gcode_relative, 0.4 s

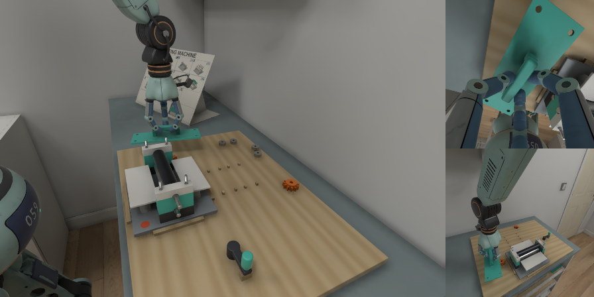R 424 141 951, 1 2 -100, -20 -98 -2, 21, tips 0 -16 149, 17 10 147, -17 10 147. Base. Camera 308 -504 1237, 37 79 -49, 91 -41 3

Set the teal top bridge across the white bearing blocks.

G91 G1 X-15.6 Y-60.6 Z53.5 A1.3 B-0.2 C-24.9 S6.8
